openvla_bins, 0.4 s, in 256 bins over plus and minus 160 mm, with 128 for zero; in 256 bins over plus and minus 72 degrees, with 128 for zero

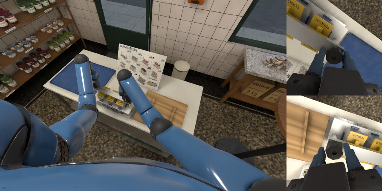R -96 24 810, 0 55 84, -100 5 -3, 47. L -349 -76 875, 0 55 84, -100 -3 2, 45. Base. Camera 1744, 0 -55 -84

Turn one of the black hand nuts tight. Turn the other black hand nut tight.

128 128 129 128 128 128 68 128 128 128 128 128 128 68 128 128 128
